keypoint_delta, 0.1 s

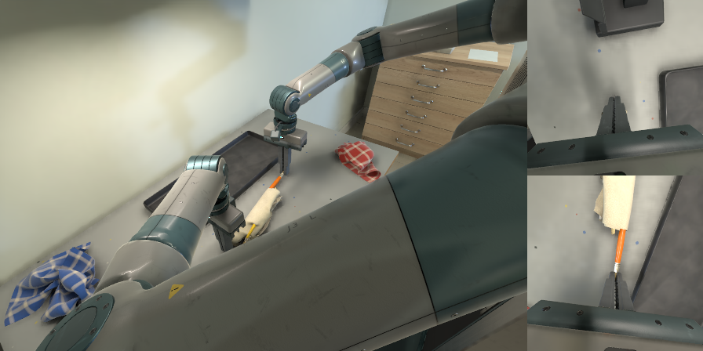R 45 583 663, 0 100 0, -86 0 51, 3. L -126 582 366, 0 100 0, -78 0 63, 2. Base. Camera 1378, -3 67 74, 100 5 0

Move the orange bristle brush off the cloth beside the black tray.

R509500514496500502503500498 L500500500503500497496500503 B500500500
